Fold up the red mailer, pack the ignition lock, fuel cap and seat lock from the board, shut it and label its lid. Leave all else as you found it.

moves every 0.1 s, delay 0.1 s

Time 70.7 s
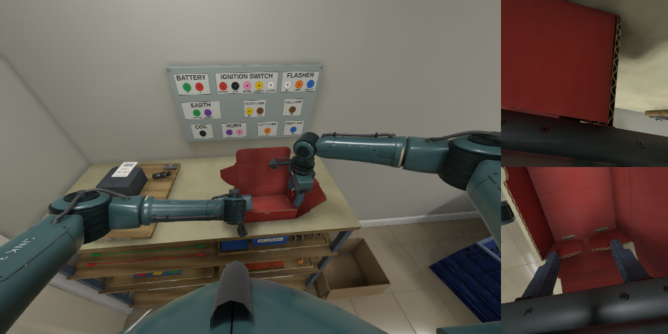C542 R539625347499600501492499600069e596549302 L487636350494571570400500492010e420576294

R508472500 L499508501
R505474502 Le501500500
R501490501
hold
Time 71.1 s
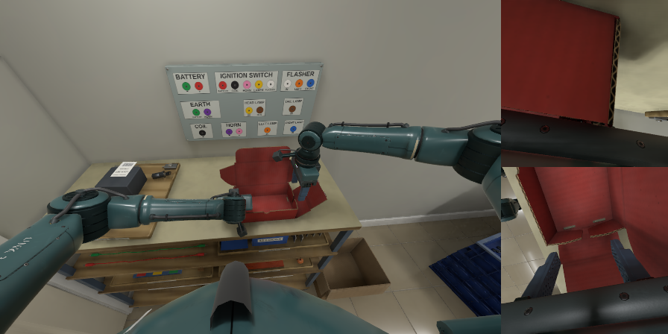C542 R541617346500600502492498600069e599544301 L486636350494571570400500492009e419575294

hold
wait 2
R500501502
hold
R500502502
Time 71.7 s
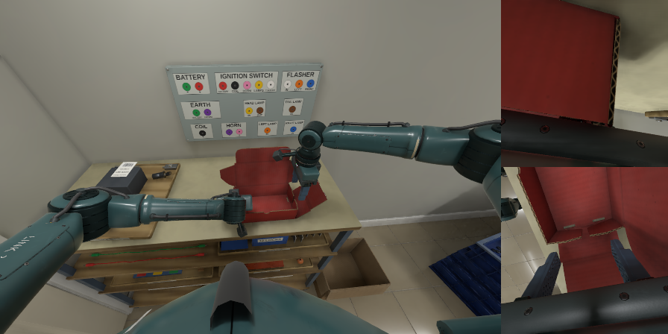C542 R541617346500600502492498600069e599544301 L486636350494572570400500492009e419575294

hold
R500501501
hold
R501499501500502501460 L499507501501500501490
R504498501500507503460
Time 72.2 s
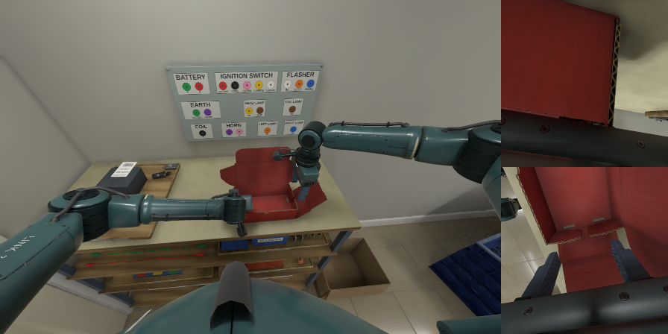C542 R541617346500600502492498600069e598544301 L486636349494572570400500492009e419575294

R507496501500511505460 L499507501501500502500
R509494501501515506460
R510493501501517507460
R510493501501517508460
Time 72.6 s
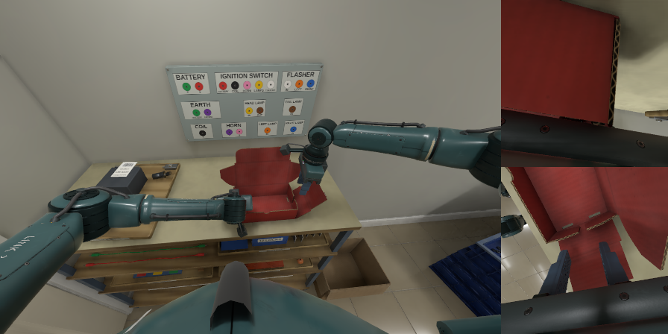C542 R544614346492600504511497599035e603544298 L486636349494572570400500492009e420575294

R510493501501517508500
R511493501501518508500
R511492502500518508500
R510492502500517508500
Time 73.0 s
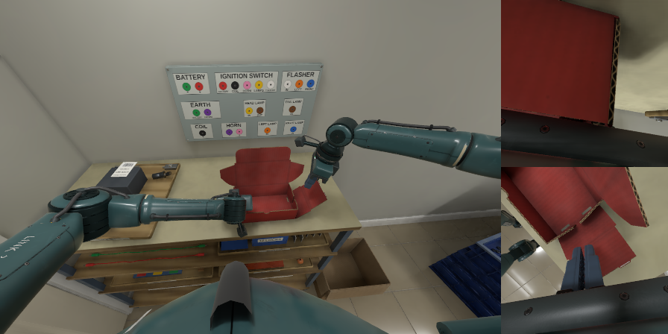C542 R549611347482598509537499593000e611545291 L486636349494572570400500492009e420575294

R511494502500517508500
R511495503500517508500
R511497504499517508500e511497487
R511498505498517508500e510498487
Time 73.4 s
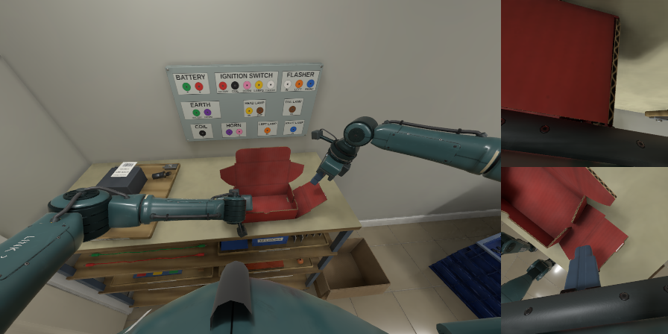C542 R553608347473595515559504581000e617545284 L486636349494572570400500492009e420575294

R512499506498517508500
R512502507497517509500
R512504507496516510500
R512504508496516509500
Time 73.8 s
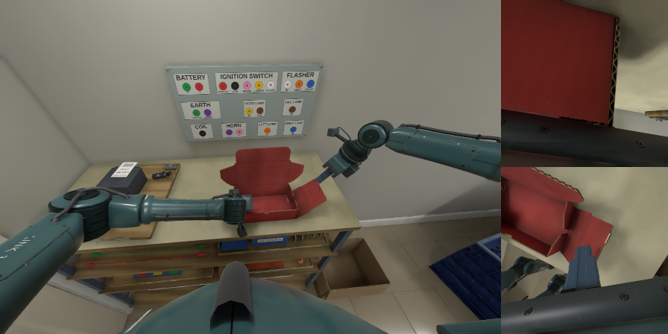C542 R559608350465592519576516563000e620546279 L486636349494572570400500492009e420575294

R512505509495516509500
R511506509495515510500
R512506509495516510500
R513505509495516510500
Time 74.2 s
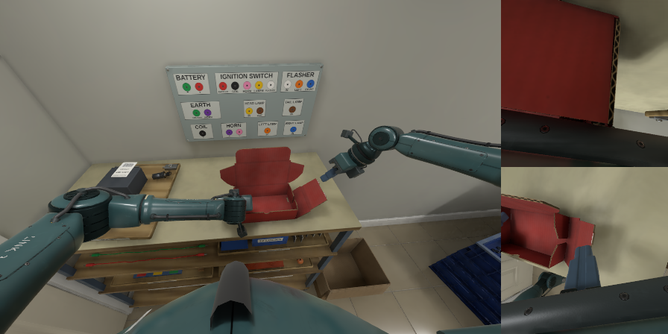C542 R563610352458588521584530545000e622548276 L486636349494572570400500492009e420575294

R512505509495516509500
R512505510496516509500
R511510509496514510500
R509517507495513512500
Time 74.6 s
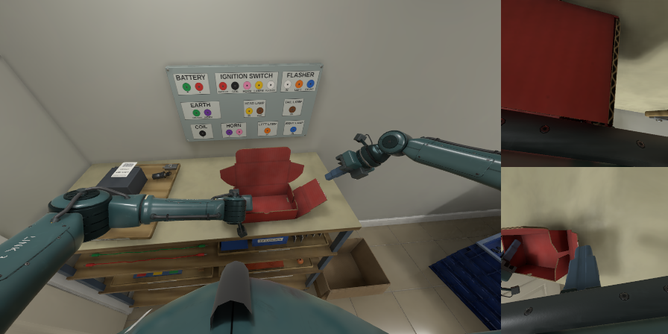C542 R569612357450582527587547518000e624549274 L486636349494572570400500492009e420575294

R501523505496509514500
R490528502498504515500
R483526500499501512500e494515505
R480518499499500507500e494509507
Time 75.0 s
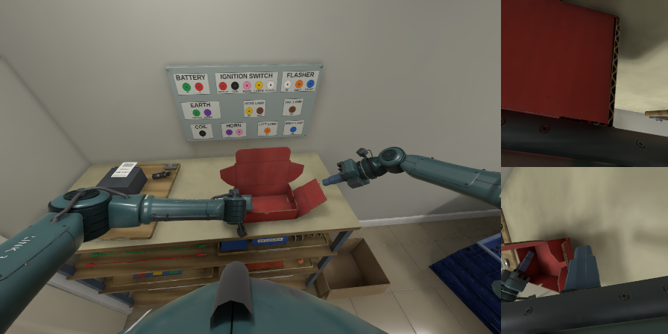C542 R568622358437572529576564506000e623556274 L486636349494572570400500492009e420575294

R484509500
hold
hold
hold
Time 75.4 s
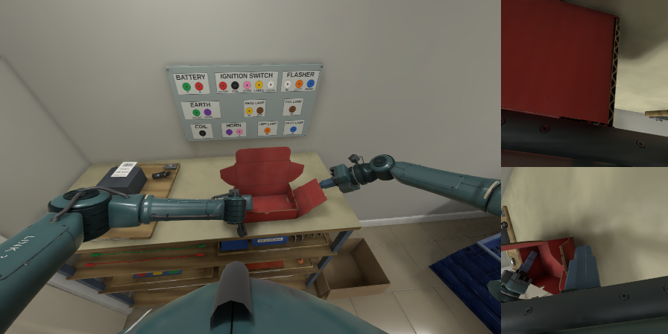C542 R563625358434570529574567506000e621558276 L486636349494572570400500492009e420575294

hold
R495495500501501496540
R489488500503502491540
R481483499504502489540
R473481499504502489538
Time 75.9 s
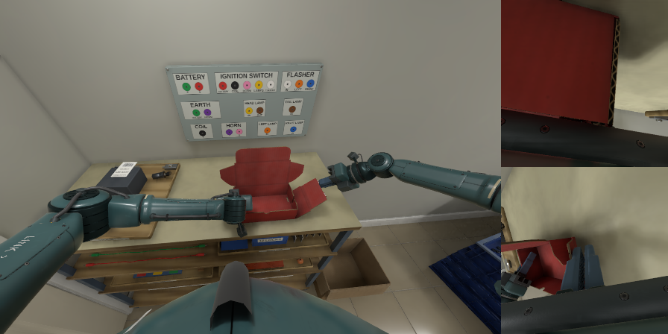C542 R560623357439573531578562507009e621555276 L486636349494572570400500492009e420575294

R468483499505502490500
R467488499505503491500
R471497499507505496500
R475504499509506501500e495499507
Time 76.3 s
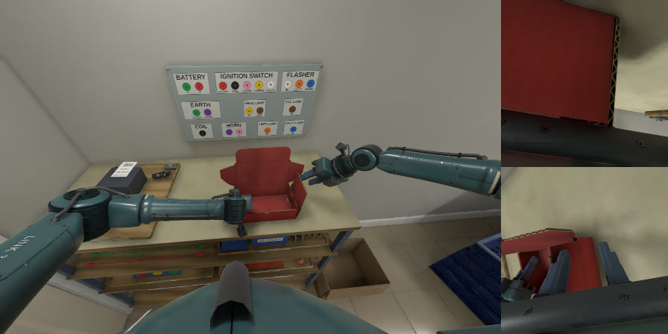C542 R548615356452579539587549508044e619548281 L486636350494572570400500492009e420575294

R480513499508505503500
R483518499508504501500
R487521499509505497500
R490521499509505493500
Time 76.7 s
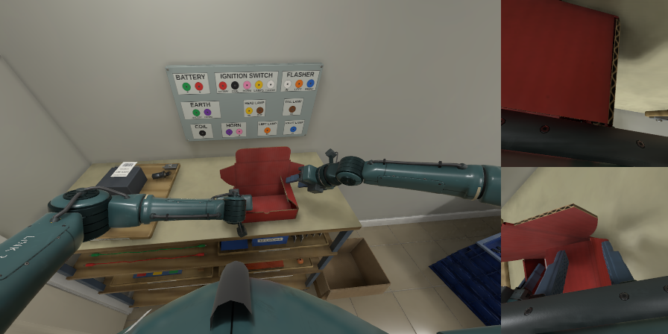C542 R539618356454573550586550508047e617551283 L486636350494572570400500492009e420575294

R496519501509505489500
R499516501509504486500
R501513502508503484500
R502512502507502483500
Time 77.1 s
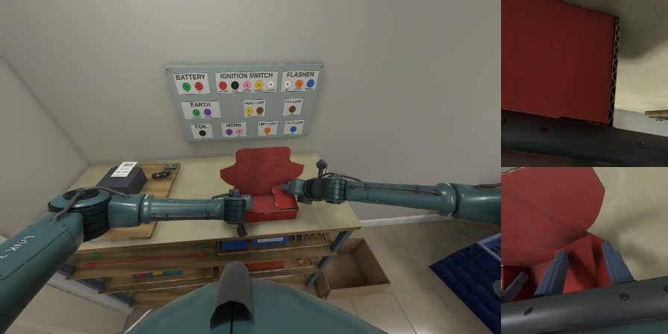C542 R535626355468569565593535508047e613561285 L486636350494572570400500492009e420575294

R503512501504501483500
R504513501502500482500
R507514501501500484500
R509514502500500489500e491501507
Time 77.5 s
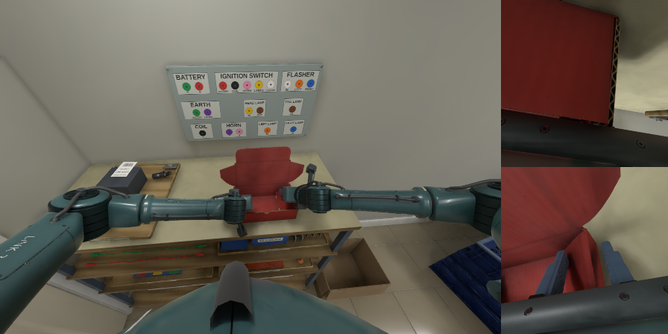C542 R536630355486570570599511509047e608565290 L486636350494572570400500492009e420575294

R508510502499500494500
R503504502
R501502501500500499500
hold
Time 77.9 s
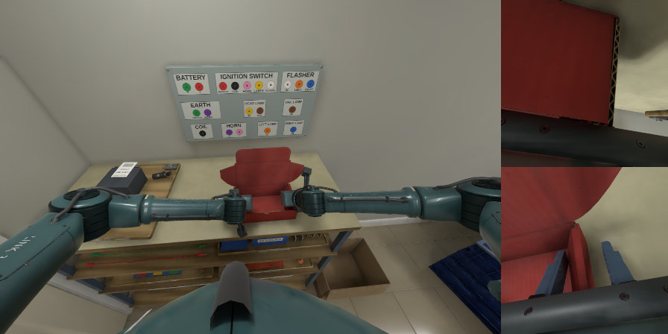C542 R538634356493571570600501509047e605566291 L486636350494572570400500492009e420575294

hold
R501501501500501500460
R501500501500501500460
R500500501499500500460
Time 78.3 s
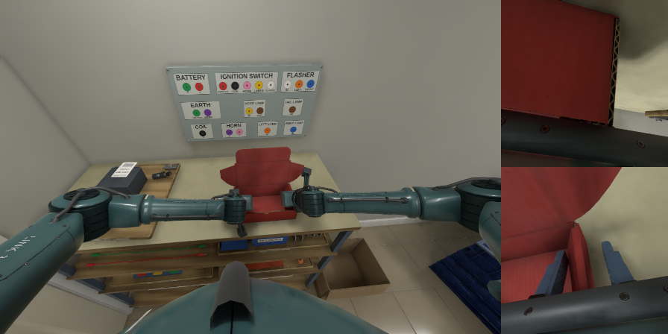C542 R538634356494570571600500509046e605566291 L486636349494572570400500492009e420575294

R502500501499500499463 L499507501
R505499502
R505499502
hold
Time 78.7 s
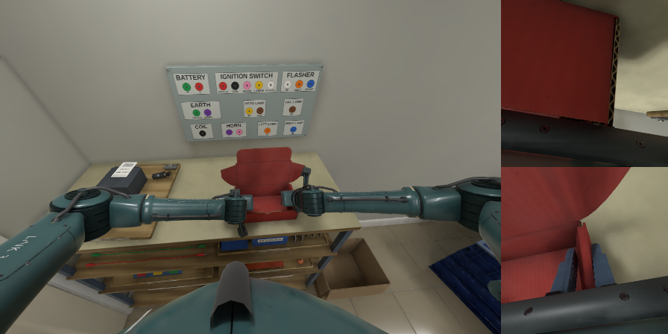C542 R538634355493571570600501509016e606565291 L487636350494572570400500492009e420575294

R499500501
hold
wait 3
R499499500
hold
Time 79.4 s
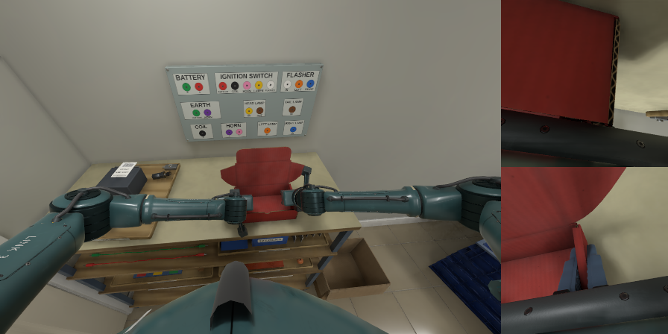C542 R538634356494571570600500508009e605565291 L487636350494572570400500492009e420575294

hold
hold
R499507500500500500507 L497507501501500502507
R499513500
R499517499500500500507
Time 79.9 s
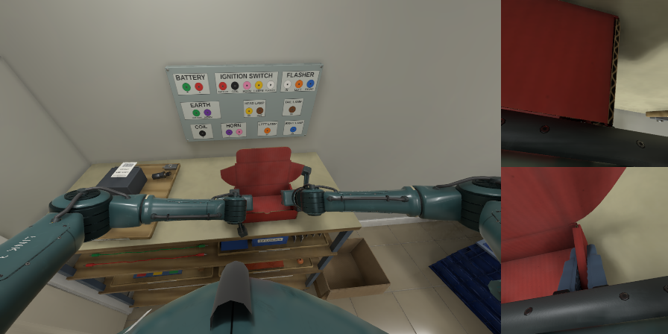C542 R538634356494571571600500509010e605566291 L487636350494572570400500492009e420575294

R500519499
R500516499
R500514499
R500507500 L498504501
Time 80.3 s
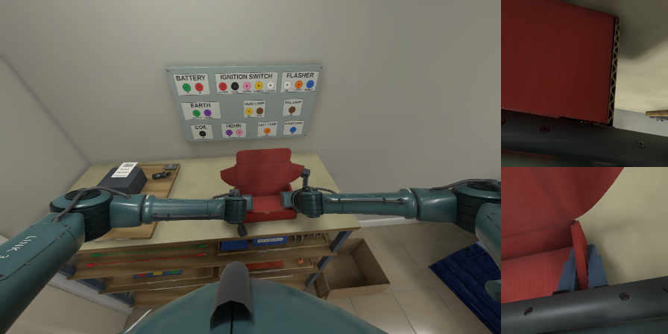C542 R538636356494571570600500509010e605567292 L487637350494572569400499492009e420575295

R500502500 L498501501
R500500500
L498500501
L499501500
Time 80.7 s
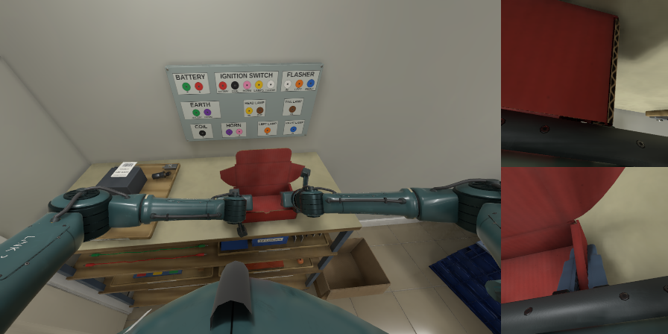C542 R538635355494571570600500508010e605567291 L486636349494571570400499492009e420575294

hold
R500500500 L499501500
R495497500 L494498500
R487494500e492498508 L487495501
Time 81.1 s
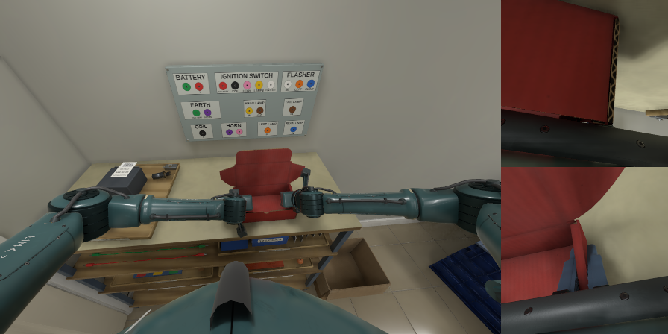C542 R537635355494571570600500509010e605567291 L486636349494571570400499492009e419575294

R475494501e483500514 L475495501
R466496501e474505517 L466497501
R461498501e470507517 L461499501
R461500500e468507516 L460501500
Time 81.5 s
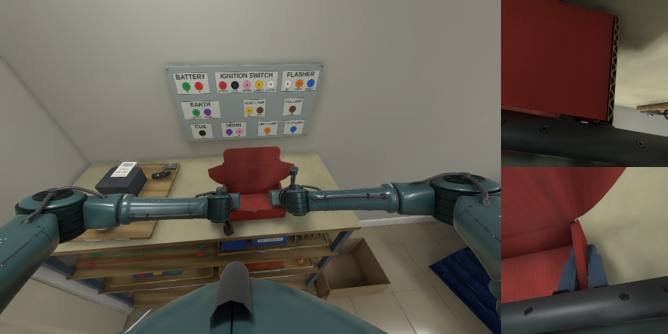C542 R526633355494571571600500508010e598567296 L475634350494571570400499492009e411572291

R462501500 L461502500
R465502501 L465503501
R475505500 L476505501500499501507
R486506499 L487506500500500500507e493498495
